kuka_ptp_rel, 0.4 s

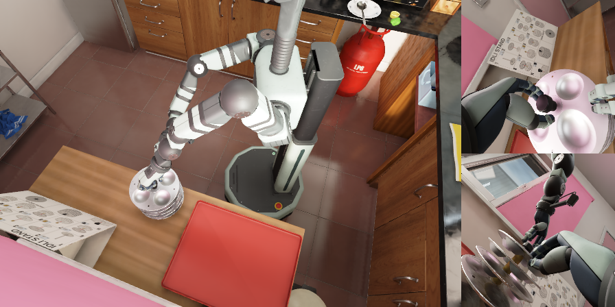R joints 89 -15 28 60 -66 14 -67, 480 263 141, 16 90 -41, 8 40 91, 0, tips 10 33 104, 17 45 105, 4 46 105, -8 36 47. L joints 159 16 -4 119 22 -1 8, 493 347 175, -1 -1 -100, -87 -50 1, 39, tips 12 -13 104, 20 -65 105, 6 -65 105, -9 -34 55. Torso joints 676. Base. Camera 224 724 1049, 0 -49 -87, -100 0 0

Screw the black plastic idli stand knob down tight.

R: PTP_REL {A1 0.05, A2 -0.06, A3 0.02, A4 0.06, A5 0.06, A6 0.06, A7 -0.03}
L: PTP_REL {A1 -12.07, A2 -12.62, A3 6.93, A4 -15.12, A5 22.74, A6 -26.62, A7 43.21}
